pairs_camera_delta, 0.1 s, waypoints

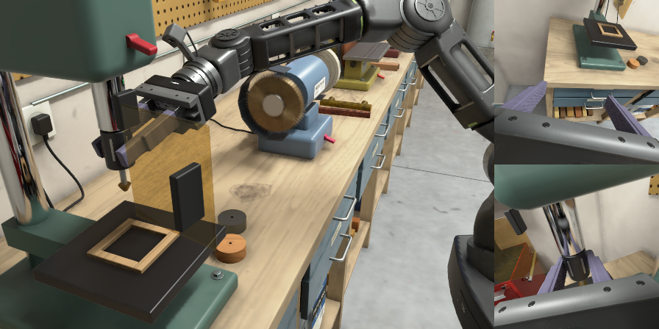R -171 -19 568, -56 61 -56, -81 -25 53, 38. L 69 231 340, -61 30 73, 63 -38 68, 110. Camera 536, -2 -89 -45

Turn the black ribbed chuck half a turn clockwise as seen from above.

R: position x=+0 y=+0 z=+1 rotation rx=+0.8 ry=+15.4 rz=+7.8 grip=-38 | L: position x=-1 y=+1 z=+0
